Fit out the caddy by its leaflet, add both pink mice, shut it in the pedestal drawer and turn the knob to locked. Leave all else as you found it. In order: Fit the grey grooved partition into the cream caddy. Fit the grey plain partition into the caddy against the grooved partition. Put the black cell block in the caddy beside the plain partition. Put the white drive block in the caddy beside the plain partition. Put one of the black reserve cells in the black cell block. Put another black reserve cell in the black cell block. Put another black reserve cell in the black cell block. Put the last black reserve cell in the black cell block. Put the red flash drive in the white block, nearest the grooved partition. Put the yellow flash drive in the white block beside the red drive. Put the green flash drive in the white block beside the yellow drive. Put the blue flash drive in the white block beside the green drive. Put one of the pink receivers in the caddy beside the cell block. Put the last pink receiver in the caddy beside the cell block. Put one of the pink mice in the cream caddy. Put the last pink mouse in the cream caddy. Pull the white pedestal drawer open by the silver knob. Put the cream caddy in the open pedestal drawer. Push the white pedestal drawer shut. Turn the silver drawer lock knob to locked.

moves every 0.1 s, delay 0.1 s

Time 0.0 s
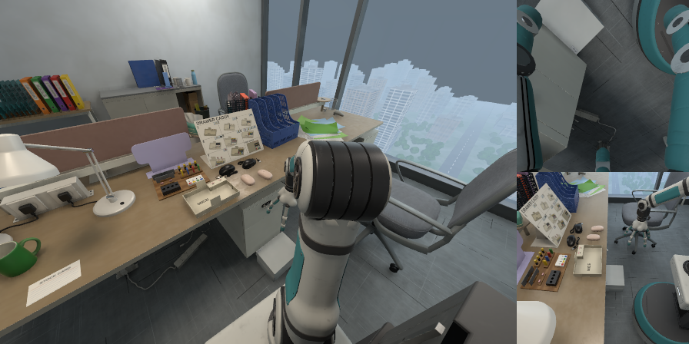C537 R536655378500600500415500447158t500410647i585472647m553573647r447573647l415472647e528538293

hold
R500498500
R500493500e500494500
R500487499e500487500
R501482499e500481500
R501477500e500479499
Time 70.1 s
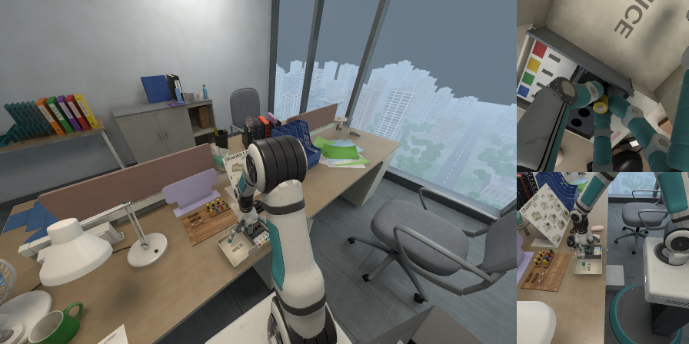C537 R490688378505600495468506594011t500487647i602467638m508510647r491511647l399467638e510549318

hold
Rt500504497m498499499r502497498
hold
Rt500498500m501501500r499501500
hold
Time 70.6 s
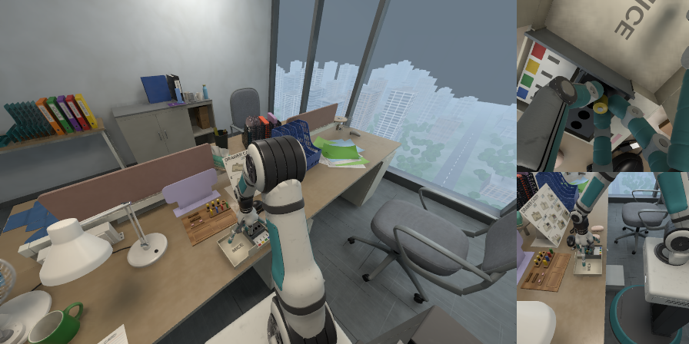C537 R490689378505600495468506594011t500487646i602467638m507510647r491511647l399467638e510549319

hold
Rt500498500m501501500r499501500
hold
Rt500498500
Rt500498500m501501500r500501500
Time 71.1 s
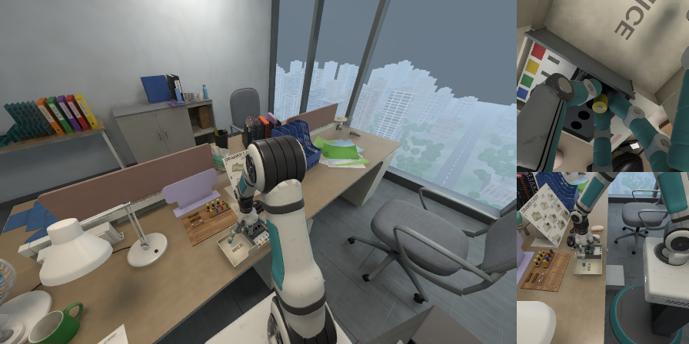C537 R490689378505600495468506594015t500484647i602467638m509511647r490513647l399467638e510549319

Rr500501500
Rt500498500
Rm500501500r500501500
Rt500498500m500501500
Rr499501500
Rt500498500m501501500
R500497500t500501500i511497491m502503500r499501500l491497493
R500487500t500498500m504505500r498503500
R499477501l492498494
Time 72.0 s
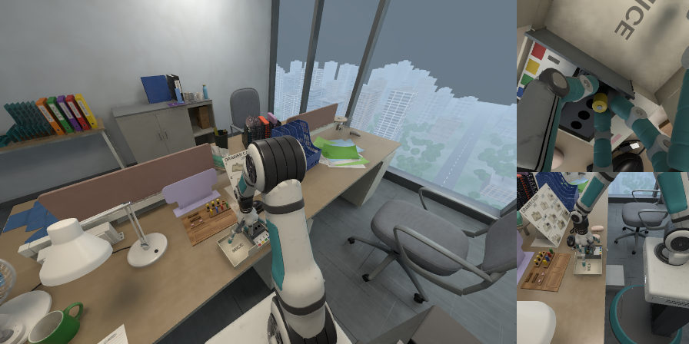C537 R490688378505600495468506594021t500480647i604466637m510513647r489515647l397466637e510549318

R490472510500501500500m502503500l495499496
R479473522
R470483532501502501500l498499498
R466494537
R464499538501502501500
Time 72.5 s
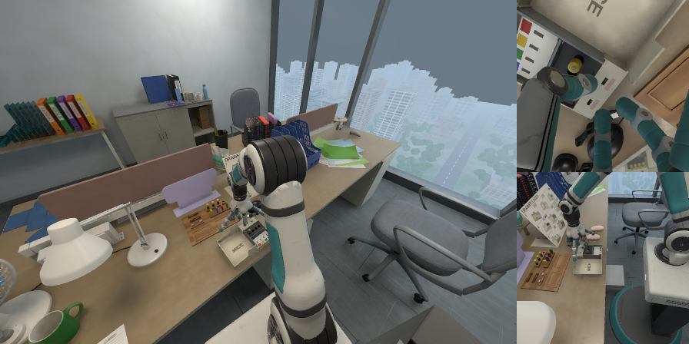C537 R479676389504600496470505595028t500478647i613464629m513518647r487517647l388464630e507550320

R464500538502503502500
R464499538502503502500
R464499538502502501500
R464500538502502501500
R464500538502502502500
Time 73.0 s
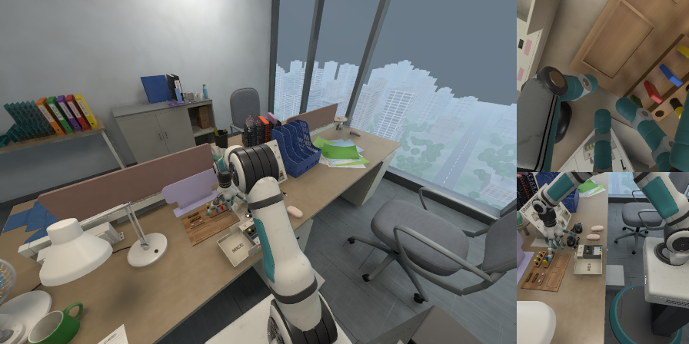C537 R458676410503600498474503597028t500478647i613464629m513518647r487517647l388463629e496565334

R465499538502502502500
R467501535501502502500
R476509525501502502500
R487516514
R496511505
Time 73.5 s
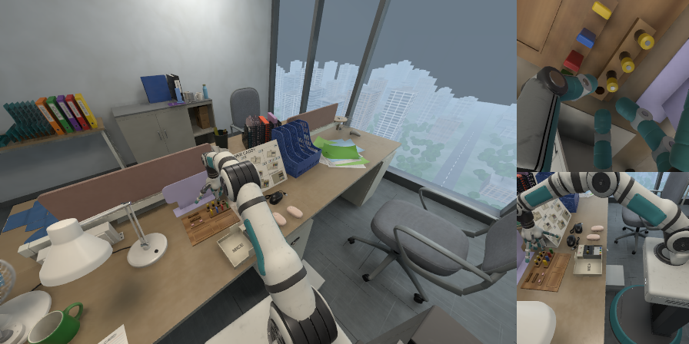C537 R442678426501600499478501597028t500478647i613464629m513518647r487517647l388463629e489581343

R500503501
hold
hold
R501504500
R502509500
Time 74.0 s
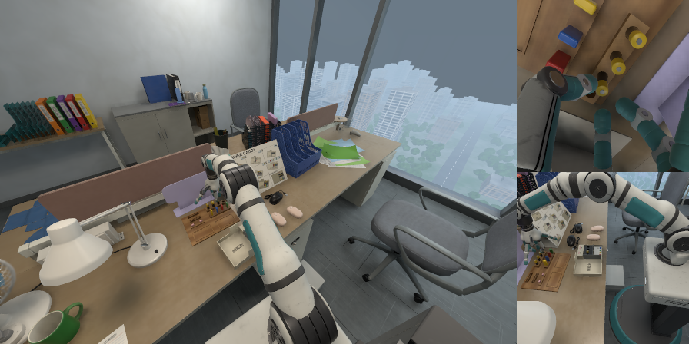C537 R441681428500600500478500598028t500478647i613464629m513518647r487517647l388463629e488584344

R502512499
R501511499
R501506500
R501501500
hold
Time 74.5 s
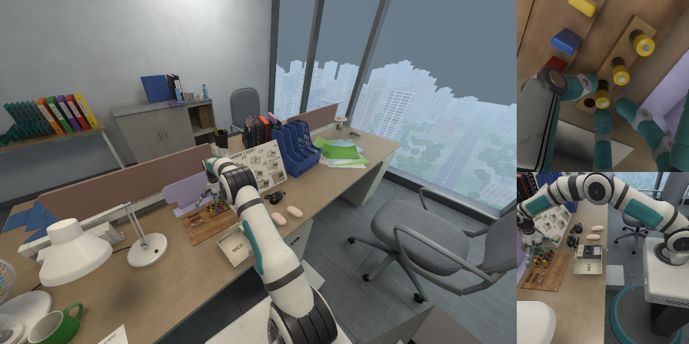C537 R441687428500600500478500598028t500478647i613464629m513518647r487517647l388463629e488586345

hold
Rt500504500m498497500r503497500
Rt500506500m497496500r504495500
Rt500506500m497496500
Rt500506500m497496500r504495500
Rt500506500m497496500r504495500
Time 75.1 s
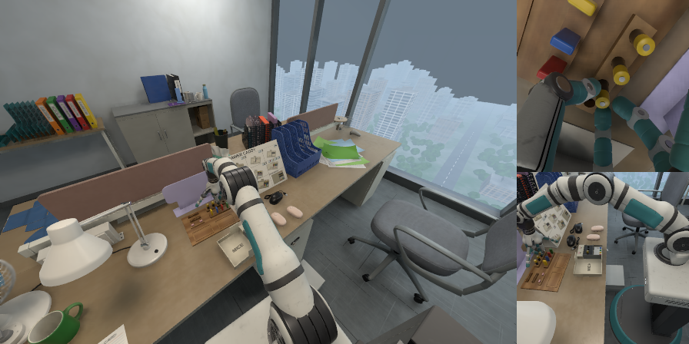C537 R441687428500600500478500598016t500484647i613464629m510514647r491513647l388463629e488586345

Rt500506500m497496500r504495500
Rt500501499m497495500r501498499
Rt500504498m498498499r502496498
Rt500505496i496501504m498497497r503495496l503501503
Rt500506497i494502505r503496497l504502504
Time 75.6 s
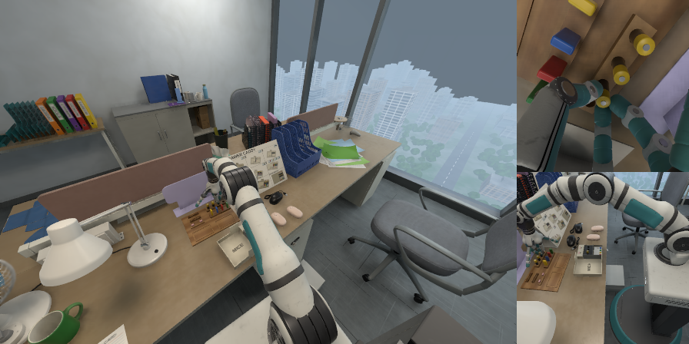C537 R441687428500600500478500598011t500486648i613464629m508511648r492510648l388463629e488586345

Rl505502505
Ri496501503l506502505
Ri495501504r502496498l506502504
hold
Ri496501503l503501502
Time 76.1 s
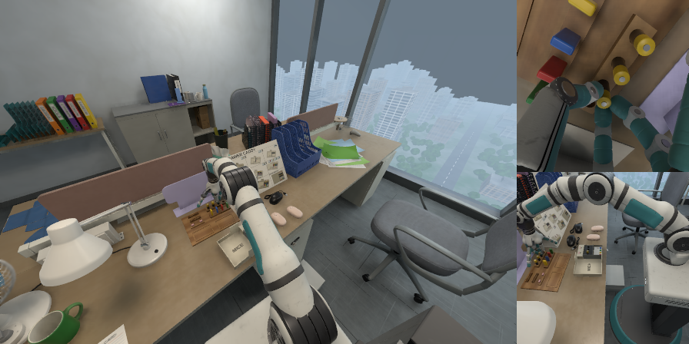C537 R441687428500600500478500598011t500487647i605466636m509512647r493510647l396466636e488586345

R501492500
R501481500
R503468497
R507459493
R517463485500499500500
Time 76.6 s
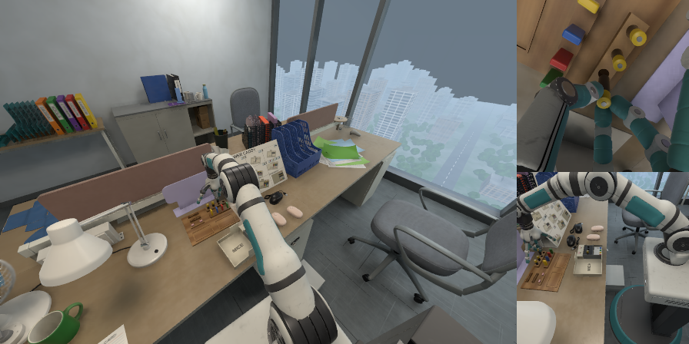C537 R442675427500600500478500598011t500487647i602467638m509512647r493510647l398467638e490579342

R530478474500498500500
R538491467500498500500
R541496464500498500500
R541498463499498499500
R541499463499498499500
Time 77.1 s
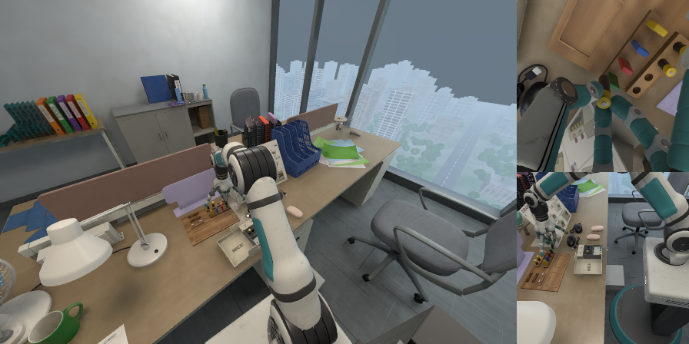C537 R459669412500600501475499597011t500487647i602467638m509512647r493510647l398467638e499562331

R540500464499498500500
R541499464499498500500
R541499464500498500500
R541499464500498500500
R538505465499498499500
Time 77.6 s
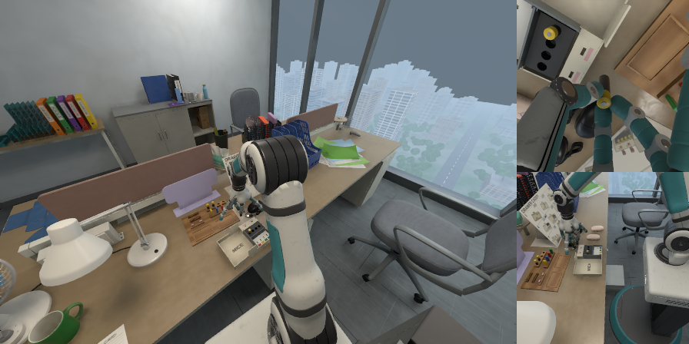C537 R484669390499600501470499595011t500487647i602467638m509512647r493510647l398467638e513545313

R534515469499498499500
R525523478
R513525489
R504520497
hold
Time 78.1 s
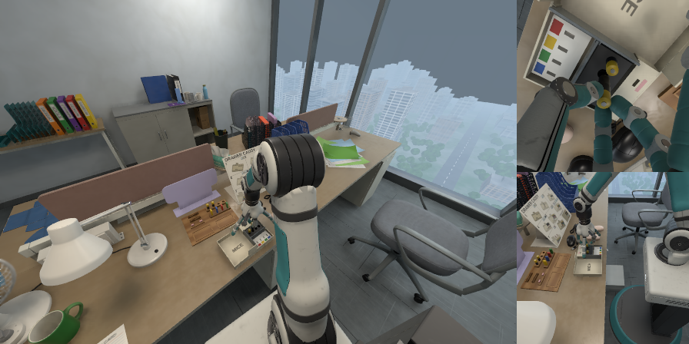C537 R495679381500600500469500595011t500487647i602467638m509512647r493510647l398467638e516544311

R500501499
hold
hold
R501499500
R501500500500500499500
R501501500
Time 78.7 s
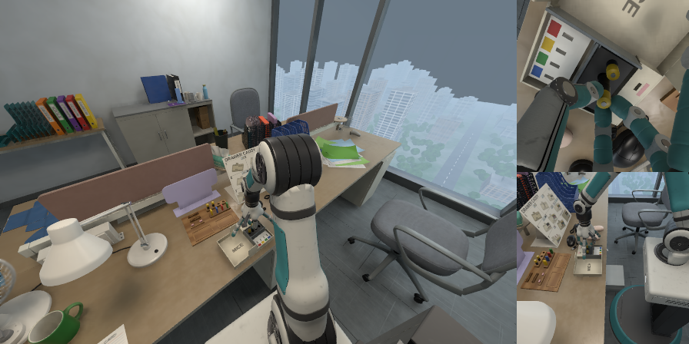C537 R495681381500600500469501595011t500487647i602467638m509512647r493510647l398467638e515545313

R501502500
R501502500
R501502499
R501502499
R501503500
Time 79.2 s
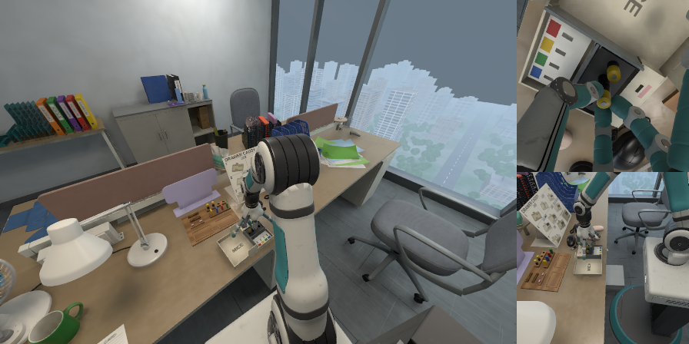C537 R495682381501600499469501595011t500487647i602467638m509512647r493510647l398467638e515546314

R501502500
hold
hold
hold
R500503499
R500506499
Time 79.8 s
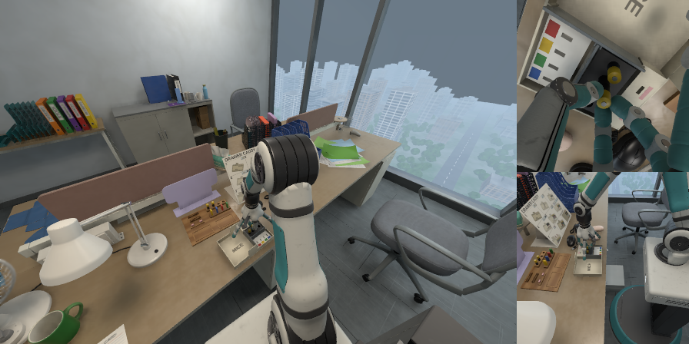C537 R495683381501600500469501595011t500487647i602467638m509512647r493510647l398467638e515546315

R501507499
R501506499
R501505500
R501503500
R501501499
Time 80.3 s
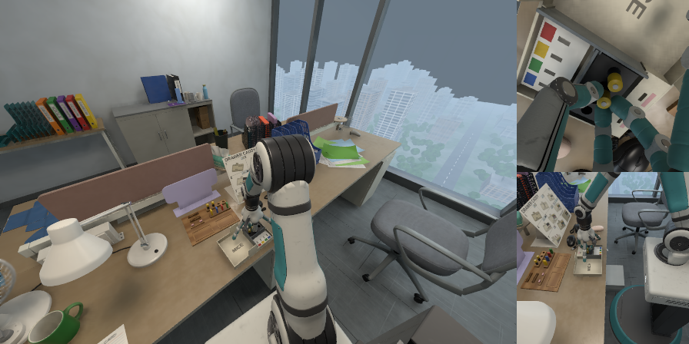C537 R495687381501600499469501595011t500487647i602467638m509512647r493510647l398467638e514547317

R500500499
hold
hold
Rt500498500m501501500r499501500l501500501
hold
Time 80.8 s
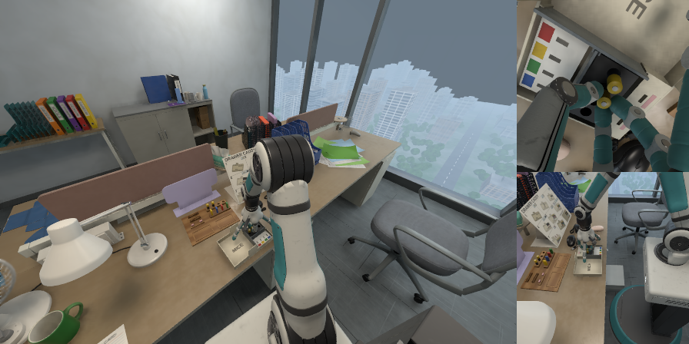C537 R495687381501600500469501595011t500487647i602467638m509512647r493511647l398467638e514547317

hold
Rt500498500m501501500r499501500
hold
Rt500498500
Rt500498500m501501500r499501500
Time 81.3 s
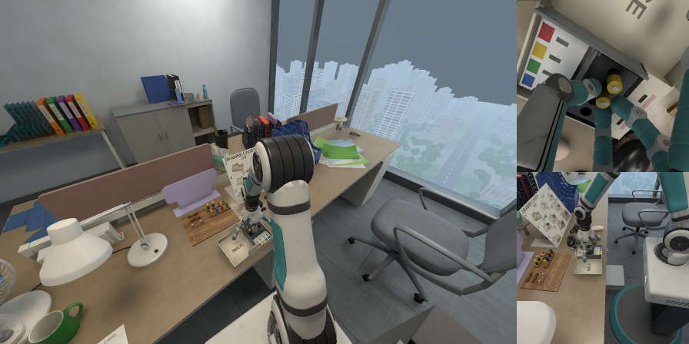C537 R495687381501600500469501595016t500484647i602467638m510513647r491512647l399467638e514547317

hold
Rt500498500r499501500
Rm500501500
Rt500498500m500501500r499501500
hold
R501497500t500500499i511497491r499502499l489496491
R501487500t500498499m503503500r497504499
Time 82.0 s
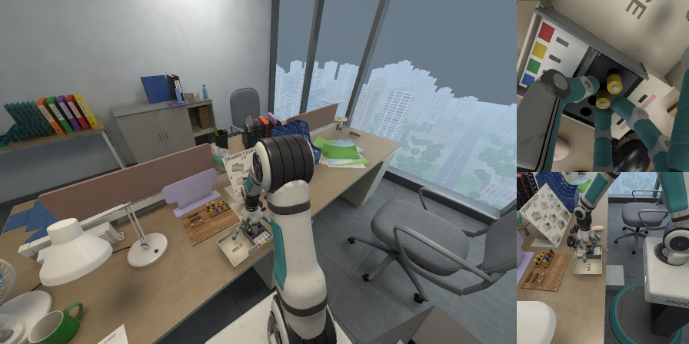C537 R495687381501600499469501595021t500480647i602467638m510514647r490514647l398467638e514547317

R497477502
R484474511m502503500l496499496
R470478521500499500500
R461488528500498500500
R458496531500498500500
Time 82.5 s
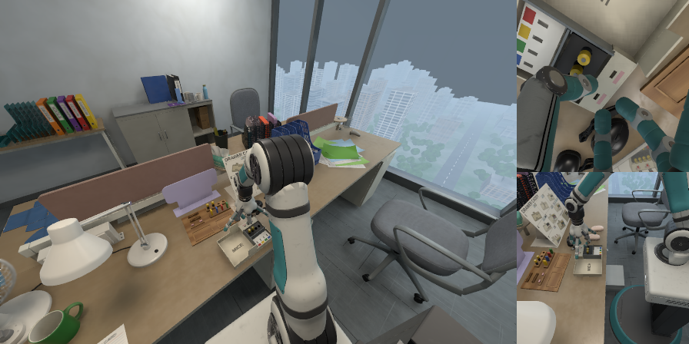C537 R483676389501600500467501595027t500478646i613464629m513518647r487517646l388463629e510548317

R457500532500498501500
R456500532500498501500
R456499531
R457499531501498501500
R457499531
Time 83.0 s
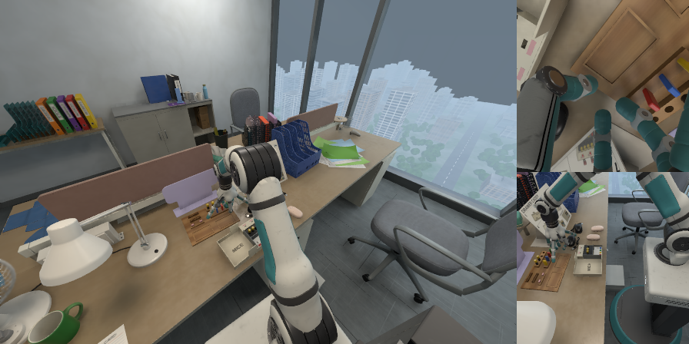C537 R461676405501600499465501594028t500478646i613464629m513518647r487518646l387463629e501558327

R457499532501498501500
R457500532
R459501529501498501500
R471509521
R485515512
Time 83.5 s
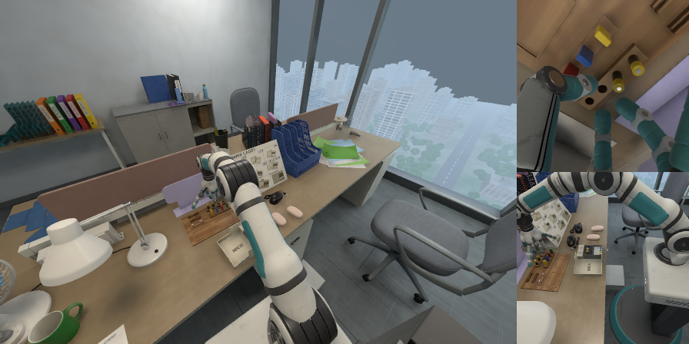C537 R437677421501600500461501592028t500478646i613464629m513518647r487518646l387463629e488577339

R495511504
R499503501
hold
hold
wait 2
R502498499
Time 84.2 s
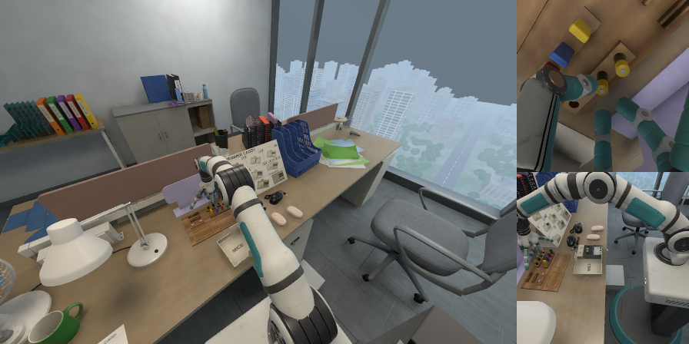C537 R435681424500600500461500592028t500478646i613464629m513518647r487518646l387463629e485583342

hold
hold
R501499500
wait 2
R501504500
R501510500
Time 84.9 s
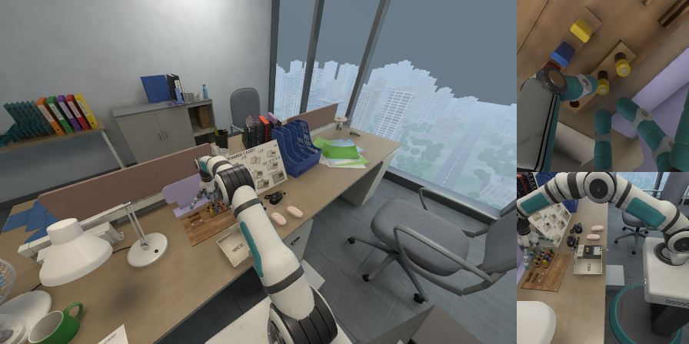C537 R435681424500600500461500592028t500478646i613464629m513518647r487518646l387463629e485583342

R501512499
R501511499
R501506499
hold
R501499500
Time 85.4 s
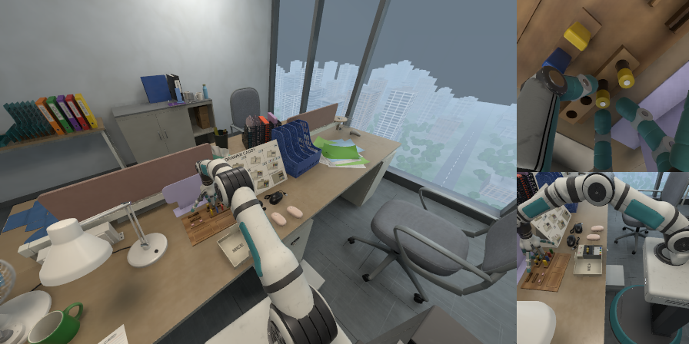C537 R435687424500600500461500592028t500478646i613464629m513518647r487518646l387463629e485585343

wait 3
Rt500503500m498497500r502498500
Rt500504500m497496500r503496500
Rt500504500m497496500
Rt500504500m497496500r503496500
Rt500504500m497496500r503496500
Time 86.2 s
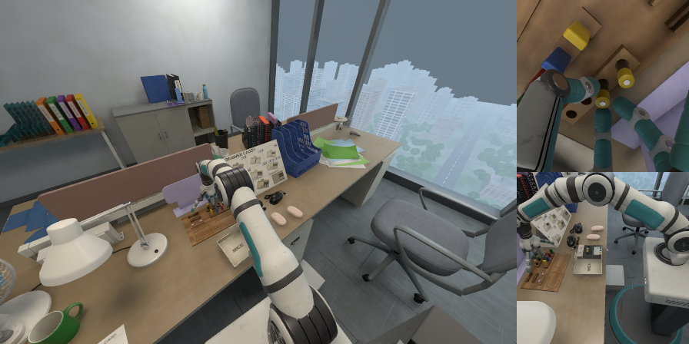C537 R435687424500600500461500592020t500482646i613464629m511515647r489515647l387463629e485585343

Rt500504500m497496500r503496500
Rt500504501m497495500r503496500
Rm497495500r503495500
Rt500502498i499500501m498498498r501498498l501500501
Rt500503497i496501504m498498497r502498497l503501503
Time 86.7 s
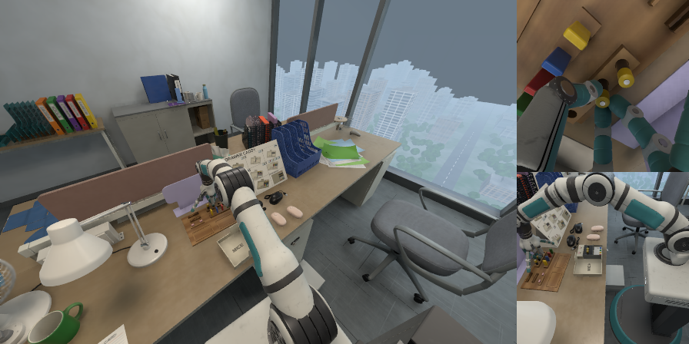C537 R435687424500600500461500592011t500486648i613464629m508510648r492510648l387463629e485585343

Ri494502505l504502504
Rl505502505
Rr501498499l506502505
Ri495501504l506502504
Rl503501502
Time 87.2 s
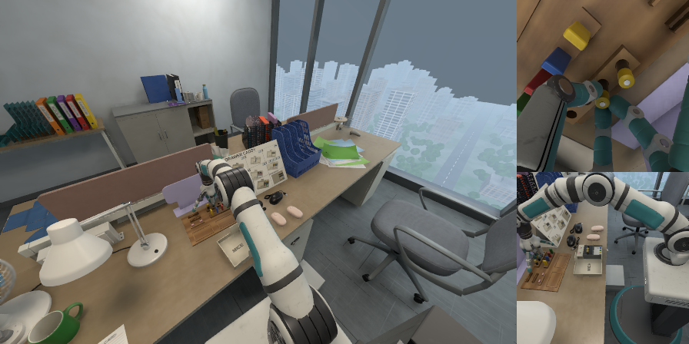C537 R435687424500600500461500592011t500486646i607466634m508510646r492511646l392465634e485585343

R501493499i496501503r502498499l503501502
R501483499
R503471499
R505461497
R515463491
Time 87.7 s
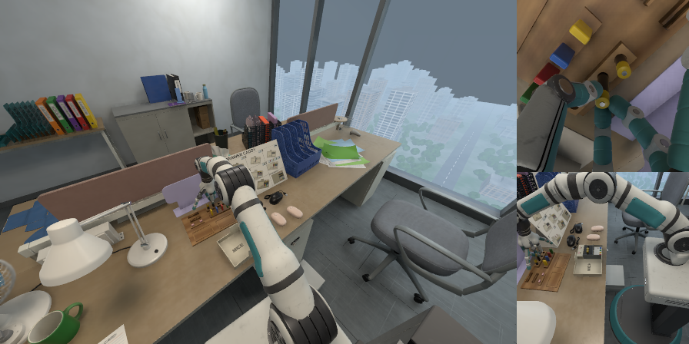C537 R435680423500600500461500592011t500486646i602467638m508511646r492511647l397467637e486582342

R529475482499501500500
R539487476
R543495474500502500500
R543498473
R543499473500502500500
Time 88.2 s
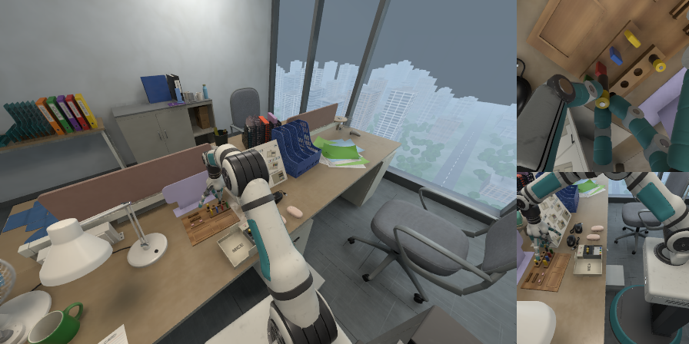C537 R450669414500600501463499593011t500486646i602467638m508511646r492511647l398467638e496564332

R543499473
R544499473499501499500
R543499473499502499500
R543499474
R543499474500502500500
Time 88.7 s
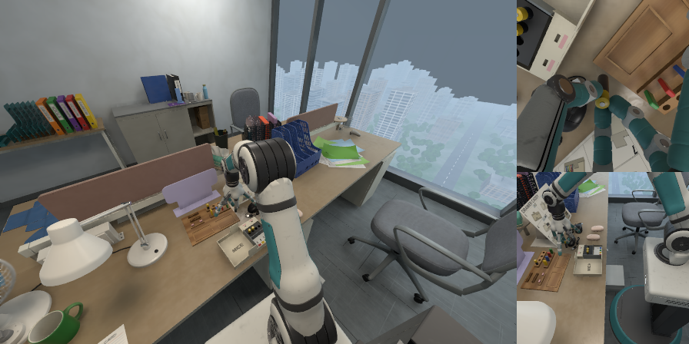C537 R476669398500600501466499594011t500486646i602467638m508511646r492511647l398467638e510549318

R543499473
R540505475499501499500
R535517478499501499500
R525524485500501499500
R512524493
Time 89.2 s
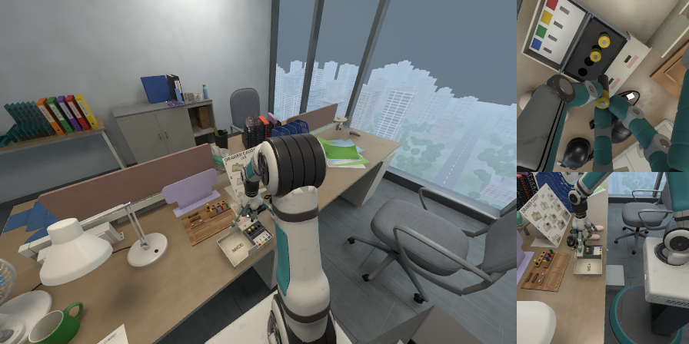C537 R496672386500600500468500595011t500486646i602467638m508511646r492511647l398467638e517544311

R503518497
R501508499t500504498m499498499
hold
hold
hold
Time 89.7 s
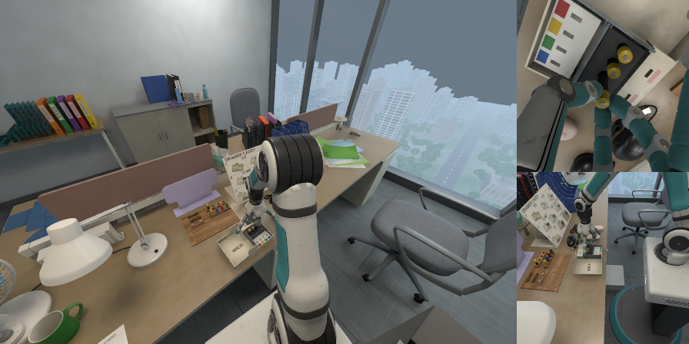C537 R499680384501600501468500595011t500486646i602467638m508511647r492511647l398467638e517545314

R500500500
R499501500501500499500
R499502499502500498500
R500502499
R501501499
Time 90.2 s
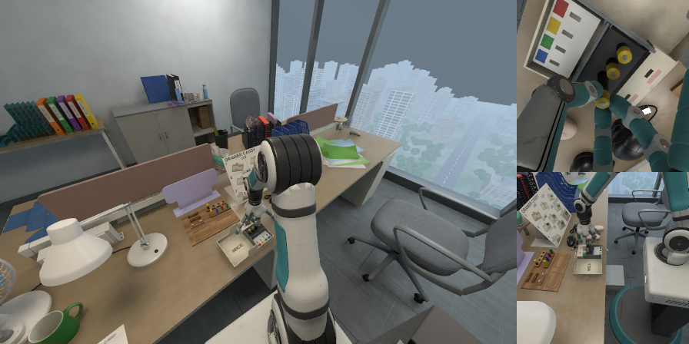C537 R498681384502600502468499595011t500486646i602467638m508511647r492511647l398467638e516546314

R501502499
R501503499
R501503499
R501502500
hold
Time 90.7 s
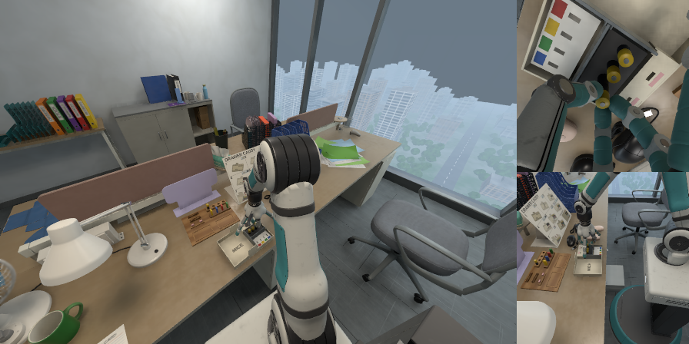C537 R498683384502600502468499595011t500486646i602467638m508511647r492511647l398467638e516546315

hold
hold
R500501499
R500504499
R501506499
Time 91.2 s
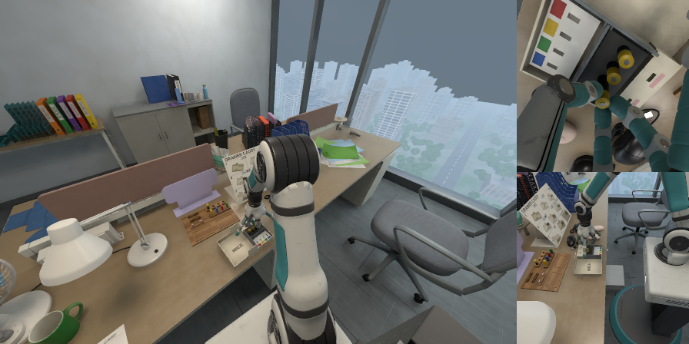C537 R498684384502600502468499595011t500486646i602467638m508511647r492511647l398467638e515546316

R501506499
R501506499
R501504499
R501502500
hold
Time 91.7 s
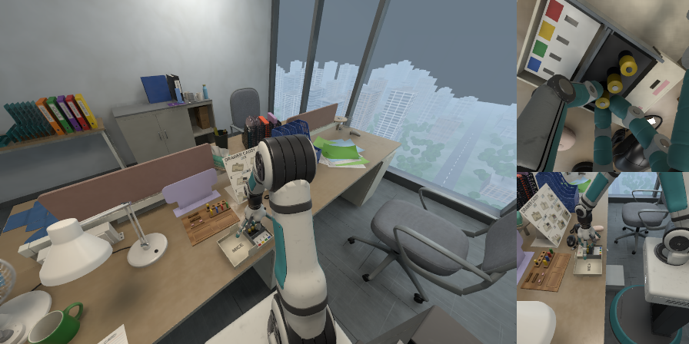C537 R499687384502600502468499595011t500486646i602467638m508511647r492511647l398467638e515548318

hold
hold
R500499499t500498500m501501500r499501500
hold
hold
Rt500498500i499500500m501501500r499501500l501500501
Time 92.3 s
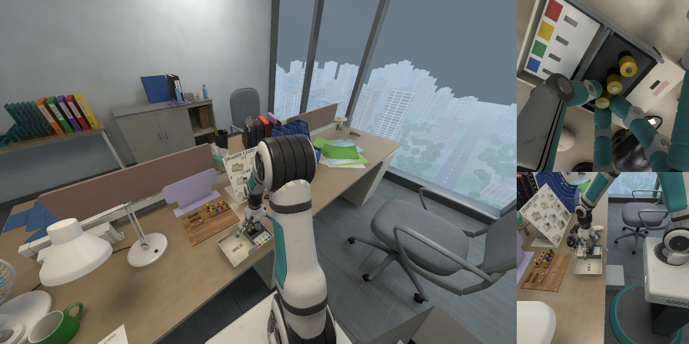C537 R498687384502600502468499595013t500485646i602467638m509511647r492512647l398467638e515548318

hold
Rt500498500
Rt500498500m501501500r499501500
hold
Rt500498500
Rt500498500m500501500r499501500
Rm500501500
Rt500498500
Rt500498500m501501500r499501500
hold
Rm501501500
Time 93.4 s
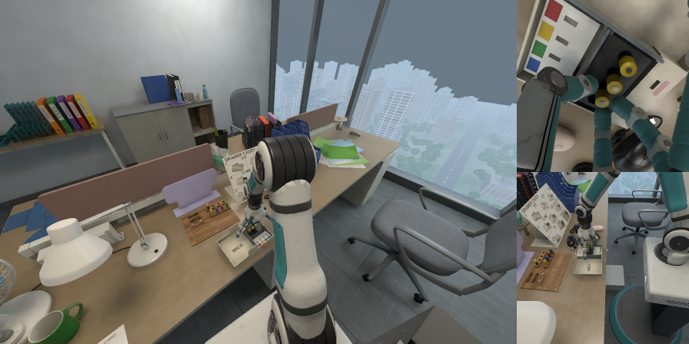C537 R498687384502600502468499595022t500478646i601467638m510514647r490514647l399467638e515548318

Rr499501500
Rm501501500
hold
Rm501501500r500501500
Rr500501500
R500494499i512497491m502503500r498503500l489497491
R500483499
R492476504500501500500m501502500l490497492
R478475511499503500500
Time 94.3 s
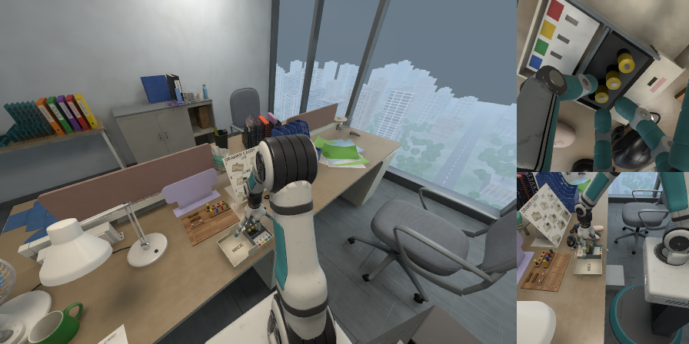C537 R498684384502600502468499595027t500478646i609465632m513517646r488517646l391465633e515546316

R466482517499505500500
R459492521500506501500
R456498522500507501500
R455499522500507501500
R455499522500507501500
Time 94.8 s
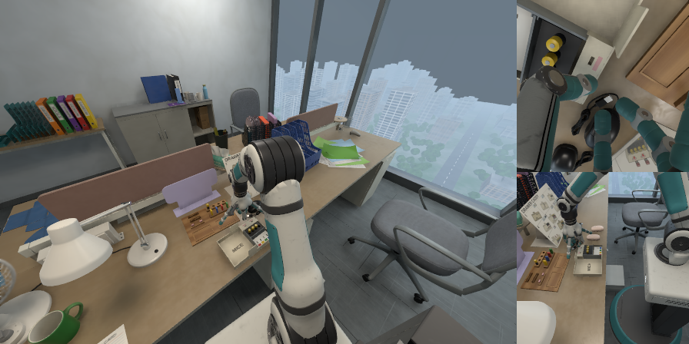C537 R479676394502600501478499597028t500478646i613464629m513518647r487518647l387464629e508550319

R456499522500506501500
R456499523500506501500
R456499523500507502500
R455499522500507502500
R456499522500506501500
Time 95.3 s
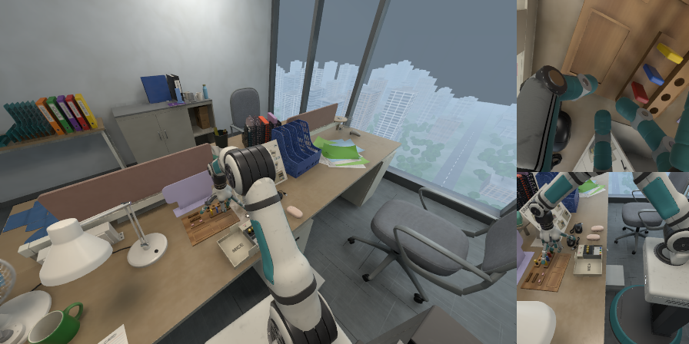C537 R454676406501600500491500600028t500478646i613464629m513518647r487518647l387464629e496561330

R456500522500506501500
R457501522501506501500
R465505518501505501500
R479513510500503501500
R492514505
